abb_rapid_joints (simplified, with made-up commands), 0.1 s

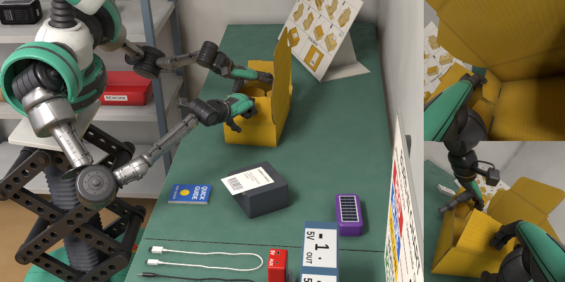R joints 43 35 -42 108 65 -43 -17, 532 7 100, 25 41 -88, 45 75 48, 44, tips 15 17 124, 23 75 125, 6 77 125, -10 41 66, -21 39 60. L joints 33 35 -30 117 4 -94 60, 539 217 52, 12 4 -99, -89 -44 -13, 96, tips 15 36 106, 21 -130 107, 4 -130 108, -13 -131 104, -30 -124 84. Torso joints 202. Base. Camera 708 -1508 982, -15 84 -53, 99 13 -8
T_ROB_R: MoveAbsJ [43.4,35.4,-41.5,108.3,65.2,-43.5,-16.8], v10, fine, tool0;
T_ROB_R: g_MoveTo 44.0;
T_ROB_R: Set_thumb [15.0,16.8,124.3];
T_ROB_R: Set_index [23.4,74.8,124.8];
T_ROB_R: Set_middle [6.1,76.6,125.2];
T_ROB_R: Set_ring [-9.5,40.6,66.4];
T_ROB_R: Set_little [-21.5,39.1,59.8];
T_ROB_L: MoveAbsJ [32.8,34.5,-30.5,117.0,4.2,-93.7,60.1], v10, fine, tool0;
T_ROB_L: g_MoveTo 96.0;
T_ROB_L: Set_thumb [15.2,36.3,106.4];
T_ROB_L: Set_index [21.4,-130.1,107.2];
T_ROB_L: Set_middle [4.2,-130.3,107.8];
T_ROB_L: Set_ring [-12.6,-130.8,104.4];
T_ROB_L: Set_little [-30.4,-124.2,84.4];
Set_torso [202.0];
Set_base [0.0,0.0,0.0];

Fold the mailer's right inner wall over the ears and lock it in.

T_ROB_R: MoveAbsJ [44.0,31.6,-43.7,105.0,63.9,-41.6,-18.5], v200, fine, tool0;
T_ROB_R: g_MoveTo 46.3;
T_ROB_R: Set_thumb [15.1,16.3,124.4];
T_ROB_R: Set_index [23.8,79.1,125.3];
T_ROB_R: Set_middle [6.1,76.7,126.0];
T_ROB_R: Set_ring [-9.5,40.6,66.5];
T_ROB_R: Set_little [-21.2,39.2,60.3];
T_ROB_L: MoveAbsJ [33.3,33.8,-30.1,114.6,7.0,-94.0,58.8], v100, fine, tool0;
T_ROB_L: Set_thumb [15.2,35.2,106.8];
T_ROB_L: Set_index [21.9,-113.8,116.7];
T_ROB_L: Set_middle [4.7,-128.9,109.0];
T_ROB_L: Set_ring [-12.9,-131.3,104.1];
T_ROB_L: Set_little [-30.4,-124.4,83.5];
